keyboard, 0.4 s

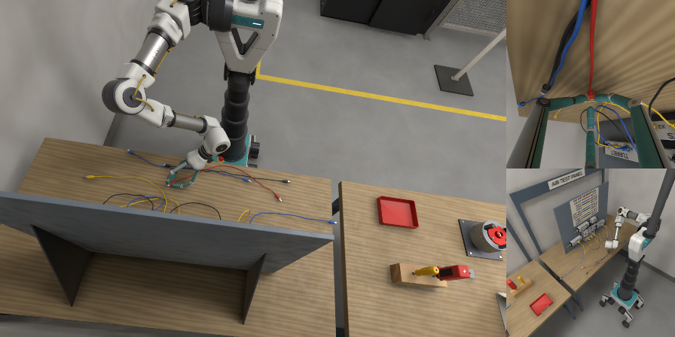R -196 1138 476, -65 68 -34, 14 -33 -93, 18, tips 0 -16 200, 14 8 199, -14 8 199. Base. Camera 1964, 12 89 44, 99 -13 0

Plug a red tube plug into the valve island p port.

> f9
